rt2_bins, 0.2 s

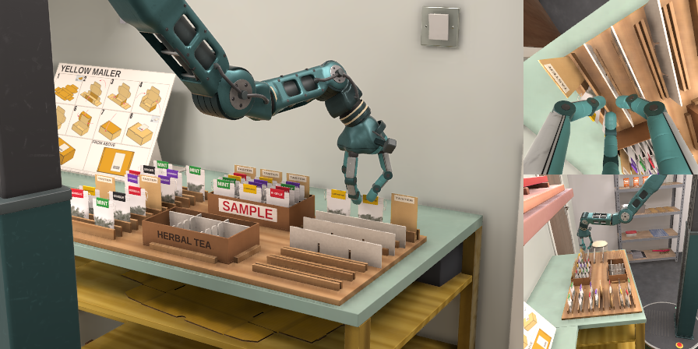R 618 -14 105, 0 0 -100, -76 66 0, 19, tips 0 -18 152, 16 9 152, -16 9 152. Base. Camera -599 -1185 614, 61 75 -27, 77 -64 -1

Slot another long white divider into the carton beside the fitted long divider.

0 128 128 128 128 128 128 222 128 128 128 128 128 128 128 128 128 128 128 128
